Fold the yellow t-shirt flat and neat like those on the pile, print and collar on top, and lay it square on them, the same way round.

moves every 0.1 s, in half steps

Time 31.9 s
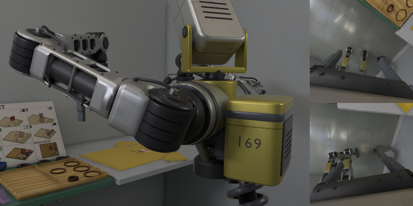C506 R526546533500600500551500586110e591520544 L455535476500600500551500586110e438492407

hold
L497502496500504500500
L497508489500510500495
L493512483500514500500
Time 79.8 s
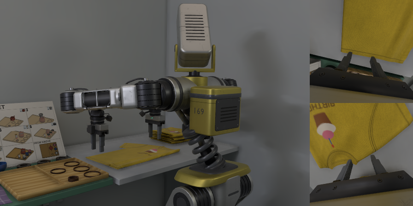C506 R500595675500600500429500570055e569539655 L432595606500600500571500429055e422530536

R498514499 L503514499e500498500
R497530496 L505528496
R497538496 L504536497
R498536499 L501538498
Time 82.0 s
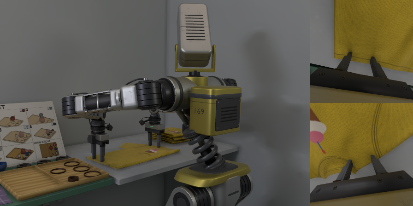C506 R500607674500600500429500570055e568544653 L433607606500600500571500429055e423535537

R502508496501500498495 L504508497501500498495
R505506496 L505508496
R505508496498500499490 L503510495498500499496
R504508497498500499496 L505510496
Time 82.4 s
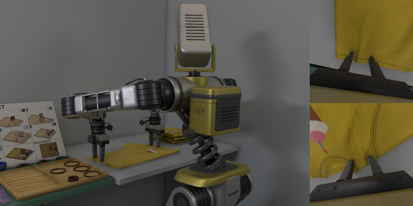C506 R500607674501600500429500570043e569544654 L433606606500600500571500429046e423535536

R504506497500500500497 L506510494498500499495
R505508496500500500490
R506508497500500500494 L504510493500500500497
R506508497 L504512493
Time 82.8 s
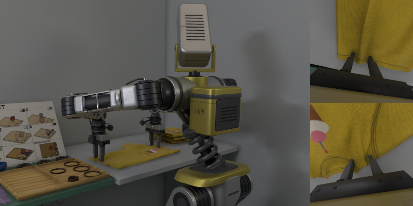C506 R501607673500600500429500570038e570544654 L434606605500600500571500430038e423535536

R505508496498500499496 L504512493498500499495
R505508496 L506512492
R505508496500500500496 L504512493498500499497
R506508497 L505512491
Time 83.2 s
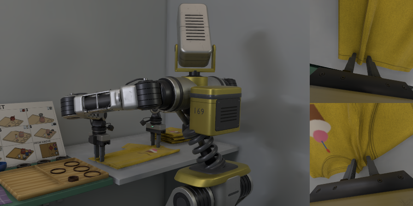C506 R502607672500600500429500570030e571544654 L435607604500600500571500430031e423535535

R505508496499500497496 L504512493498500499495
R505510496 L504512493
R505510496500500500496 L504512493497500501496
R507508495 L505512491
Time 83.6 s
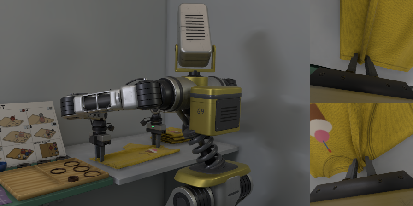C506 R502607672500600500429500570022e571544654 L436607604500600500571500430022e423535535

R506508497498500499496 L504512493498500499496
R506510497 L505512491
R506508497501500498494 L505512491498500499494
R508508493 L507512490
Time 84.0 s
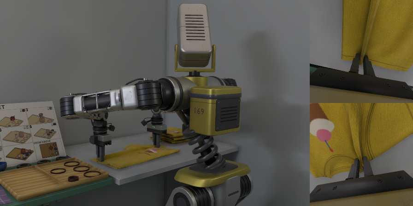C506 R503607671500600500429500570012e572545654 L436607603500600500571500430012e422535534

R508510493498500499494 L507512490498500499494
R507508495498500499494 L506510492498500499494
hold
hold
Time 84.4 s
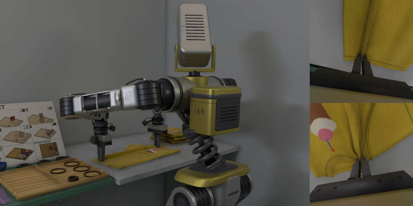C506 R504607670500600500429500570006e574545654 L437607602500600500571500430006e422535533

L502512496
L502512496498500499490
L503510495
hold
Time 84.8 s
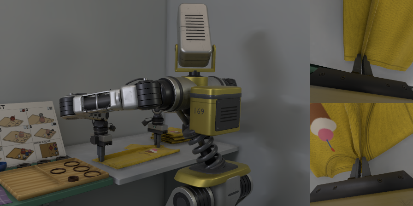C506 R504607670500600500429500570006e574545654 L437607602500600500571500430005e422535533

hold
hold
hold
hold
hold
L502512496
hold
L502510496
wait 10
L502512496
hold
L502510496
R503508499
hold
hold
hold
hold
hold
hold
hold
hold
L502512496
hold
L502510496
hold
hold
hold
hold
hold
hold
hold
hold
L502512496
hold
L502510496
hold
hold
hold
hold
R506500497 L502504492
R509492496 L503496490
R510484494 L506488489
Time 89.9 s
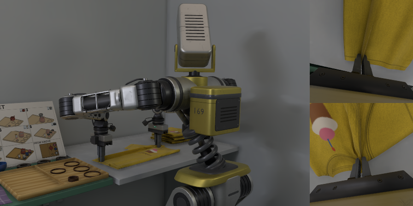C506 R505606670501600500429501570006e575544654 L438606601500600500571500430005e422535533

R508480493500502500500 L507482490
R508478493 L509480491
R509478491 L509478491
R510476489 L509476491
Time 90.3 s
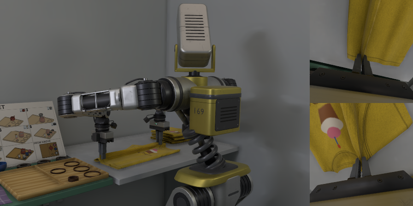C506 R507601668500600500429501571006e577543655 L439602599500600500571500430005e421533531

R510476489 L510474489
R512474490 L511474488
R513472489 L511474488
R512472486 L514472487
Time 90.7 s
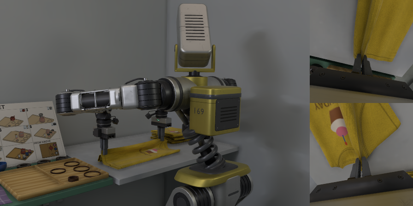C506 R509596665500600500429500571006e580541655 L442596597500600500571500430005e420530529

R514472487 L515472485
R515472485 L515472485
R516470483 L515470485
R517470484 L515470485
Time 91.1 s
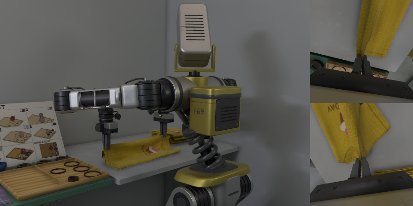C506 R512589662500600500429500571006e584538655 L445590593500600500571500430005e419528526

R517472484 L516470483
R516472483 L516472483
R516470483 L517472484
R517472484 L518472483
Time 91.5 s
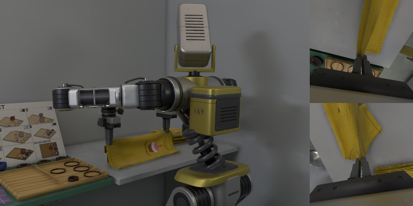C506 R516583659500600500429500571006e587536656 L449583590500600500571500430005e419525524

R518474483 L518472483
R518474483 L517472482e497482489
R518472483 L517474482e497482489
R517474482 L518476483
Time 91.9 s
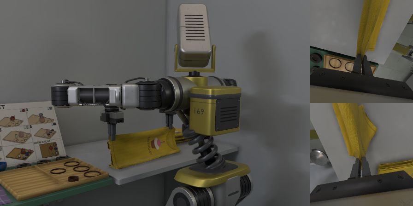C506 R520577655500600500429500571006e591534655 L453577586500600500571500430005e418522522

R518476483 L518476483
R518478483 L518476483
R517478484 L516478483
R516480483 L516480483
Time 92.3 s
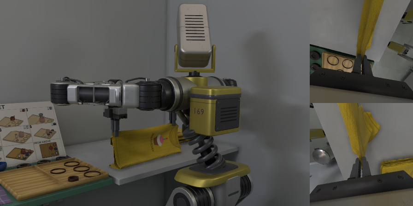C506 R524572651500600500429500571006e594532655 L456572582500600500571500430005e418520521

R515482485 L516482483
R515482485 L515482485
R514484487 L514484487
R514486487 L513486489
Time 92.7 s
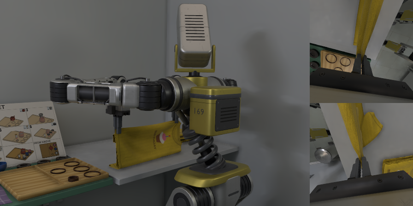C506 R527568648500600500429500571006e596531655 L460568579500600500571500430005e418518520

R511486488 L511488488
R510488489 L511488488
R509490491 L509490491
R507494495 L506494494
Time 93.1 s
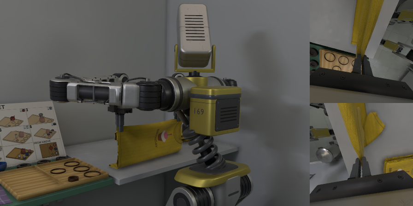C506 R529565645500600500429500571006e598530654 L462565577500600500571500430005e418517520

hold
hold
hold
hold
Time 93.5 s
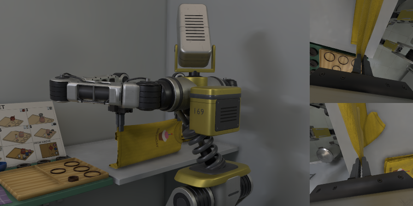C506 R530565645501600500429501571006e598529654 L462565576500600500571500430005e418517520

hold
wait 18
R497508501 L499504502
R496514503 L497510505
R495514504e496500500 L494512506
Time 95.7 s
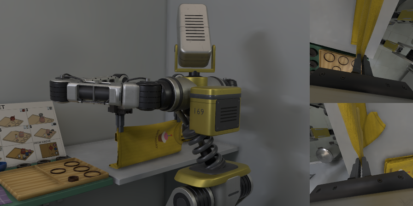C506 R529567646501600500429501571006e598530654 L462567577500600499571499430005e418518520

R493512505498500499500e495498502 L494512506499500497500
R492510507496500498500 L494512506497500496500
R493512510497500496500 L492512507496500495500
R493514510497500496500 L491514509
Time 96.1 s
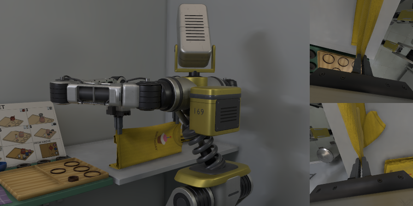C506 R527569647503600498429503571006e596530655 L460569578503600497571496430005e418519520

R491516509497500496500 L491516509497500496500
R491516509496500495500 L490516511496500495500
R490516511496500495500 L490516511496500495500
R487516511496500495500 L490516511496502495500
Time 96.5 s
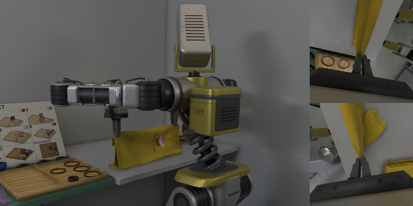C506 R525573649506600495429508570006e593532655 L458573581506600495571492430005e418521521

R487518511496500495500 L489518512496500495500
R489520512496500495500 L487520511494500494500
R489520512496500495500 L487520511494500494500
R486520513494500494500 L486518513496500495500
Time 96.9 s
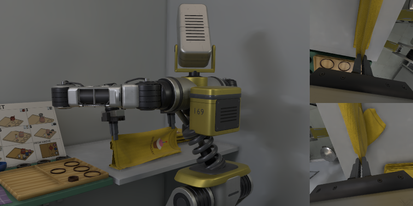C506 R523577652510599491430513570006e589534656 L455577583510599490570486430005e419523523

R486520513494500494500 L488520514496500495500
R486520513496500495500 L486522513494500494500e503502515
R485522515496500495500 L485522515494500494500
R485522515494500494500 L485520515494500494500
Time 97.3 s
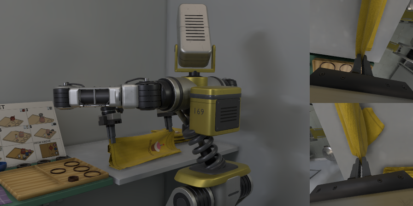C506 R519582655514598486430519569006e584536656 L452582586514598486570480431005e419525526

R485522515495500493500e474498502 L486522513494500494500
R485522515495500493500e473488504 L485522515494500494500
R485520515494500494500e471492503 L485522515494500494500
R485522515494500494500 L485522515494500494500
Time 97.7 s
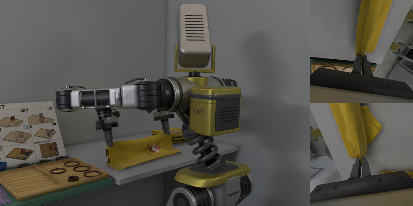C506 R516587658519597482432526568006e578535657 L449587590519596481569474432005e420527530

R485522515494500494490 L485520515495500493500
R485522515494500494500 L485522515495500493500
R485520515494500494500 L485522515494500494500
R485520515495500493500 L485520515494500494500
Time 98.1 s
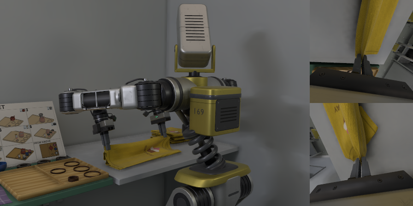C506 R513591662523595477433532567005e571537656 L446591593523595477567467434005e422530534

R486520513495500493500 L486518513494500494500
R486518513494500494500 L486520513494500494500
R488518514496500495500 L486520513494500494500
R488518514496500495500 L486518513496500495500
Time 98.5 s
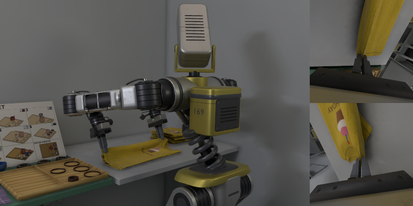C506 R510595665527593473434538565005e563538655 L443595596528592473566461435005e424533539

R486518513494498494500 L486516513496500495500
R486516513494498494500 L486516513494500494500
R489514512496500495500 L489516512496500495500
R489514512 L490514511496500498500
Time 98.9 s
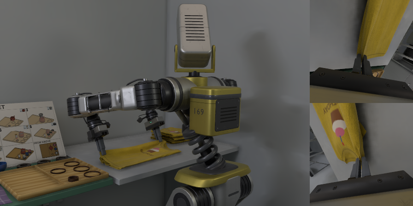C506 R507599667530590469436543563005e555539652 L440599599531590470564457436005e426535544

R490512511499500497500 L490512511498500499500
R491512509 L490512511
R491510509 L491510509
R491510509 L492510507
